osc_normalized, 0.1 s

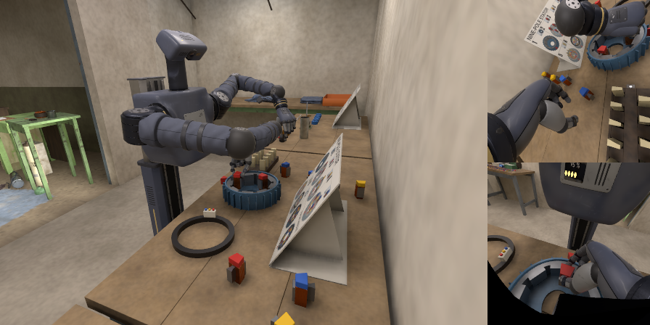R 274 34 94, 1 -50 -87, -100 -8 4, 10, tips 15 29 124, 15 64 125, 6 45 63, -10 43 56, -22 42 51. L 352 347 169, 1 0 -100, -69 72 -1, 18, tips 15 -24 124, 15 -70 125, 7 -43 74, -10 -40 66, -21 -39 59. Base. Camera 741 -792 505, -44 82 -36, 89 46 -4

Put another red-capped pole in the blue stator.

[0.001, -0.002, -0.031, 0.000, 0.000, 0.000, 1.00, 0.000, 0.000, 0.000, 0.000, 0.000, 0.000, 0.000, 0.000, 0.000, 0.000, 0.000, 0.000, 0.000, 0.000, 0.000, 0.000, 0.000, 0.000, 0.000, 0.000, 0.000, 0.62, 0.000, 0.000, 0.000, 0.000, 0.000, 0.000, 0.000, 0.000, 0.000, 0.000, 0.000, 0.000, 0.000, 0.000, 0.000, 0.000, 0.000, 0.000]
